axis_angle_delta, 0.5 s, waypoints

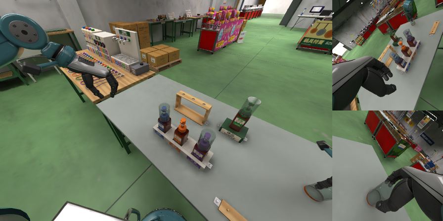R 357 -532 877, 1 0 -100, 0 -100 0, 55, tips 15 12 124, 24 82 125, 6 82 125. L 444 309 1093, 0 0 -100, -57 82 0, 22, tips 15 -28 124, 24 -65 125, 6 -65 126. Base. Head 12 45. Camera 157 17 1343, 70 15 -70, 21 -98 0

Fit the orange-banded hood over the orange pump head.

right position: 0.0 0.0 0.0; gripper: 3.2; thumb: 0.0 0.4 0.0; index: 0.0 -0.8 0.0; middle: 0.0 -0.8 0.0
left position: 0.0 0.0 0.0; gripper: 2.2; thumb: 0.0 0.0 0.0; index: 0.0 0.0 0.0; middle: 0.0 0.0 0.0
